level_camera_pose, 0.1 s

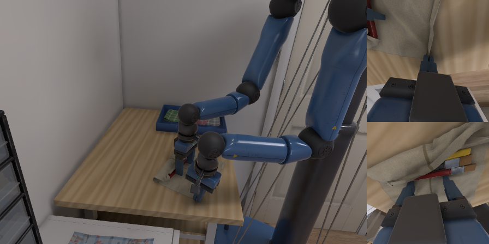R 42 568 767, 1 100 0, 50 -1 87, 74. L 85 564 602, -6 99 16, 84 13 -52, 2. Base. Camera 583, 3 44 90, 100 -6 0
R510642442501600500550499587074 L521641401494599516584513448002 B500500500

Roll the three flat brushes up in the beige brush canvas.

R509642442 L521641401494599516584513448003
